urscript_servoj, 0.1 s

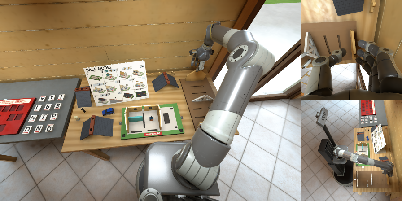R joints 33 53 33 64 -48 77 -25, 755 -185 174, 9 1 -100, 100 2 9, 31, tips 0 -28 176, 30 26 178, 0 26 178, -30 26 178. Torso joints 769. Base. Head 1 57. Camera 11 158 811, 55 1 -83, 2 -100 0
servoj([0.5724, 0.9208, 0.5741, 1.1168, -0.8359, 1.3398, -0.4320])
rq_move(203)
set_thumb([0.000, -0.028, 0.176])
set_index([0.030, 0.026, 0.178])
set_middle([0.000, 0.026, 0.178])
set_ring([-0.030, 0.026, 0.178])
set_torso([0.769])
set_base([0.000, 0.000, 0.0000])
set_head([0.0231, 0.9876])

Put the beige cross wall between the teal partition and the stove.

servoj([0.5663, 0.9885, 0.5646, 0.9948, -0.8588, 1.3875, -0.5799])
set_ring([-0.030, 0.025, 0.178])
set_base([0.000, 0.000, 0.0005])
